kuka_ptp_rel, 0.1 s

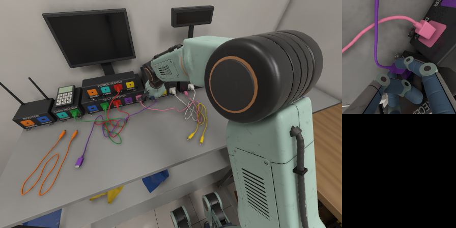R joints -9 16 90 -15 31 22, 638 67 41, 51 -3 -86, 86 -4 51, 24, tips 0 28 102, 14 -7 142, -14 -7 142. Torso joints 48. Base. Head -21 47. Camera 88 182 491, 64 -24 -73, -35 -94 0

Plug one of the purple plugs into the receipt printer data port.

PTP_REL {A1 0.15, A2 -0.15, A3 0.11, A4 0.32, A5 -0.30, A6 -0.53}
GRIP(8.4)
